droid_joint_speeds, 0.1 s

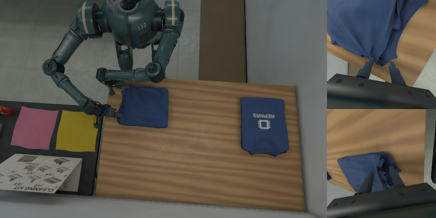R joints 70 44 -78 92 -86 66 -132, 504 -124 846, 5 47 -88, -8 -88 -48, 44. L joints 90 -17 -106 83 94 -95 94, 319 -90 841, 3 36 -93, -8 -93 -37, 44. Torso joints 347. Base. Camera 729 165 2018, -22 -1 -98, 2 100 -1

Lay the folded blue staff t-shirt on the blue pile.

[0.30, -0.24, -0.21, -0.02, -0.31, 0.46, 0.40, 0.60, 0.02, 0.30, 0.17, 0.35, -0.09, 0.27, 0.06, 0.60, 0.000, 0.000, 0.000, 0.00]
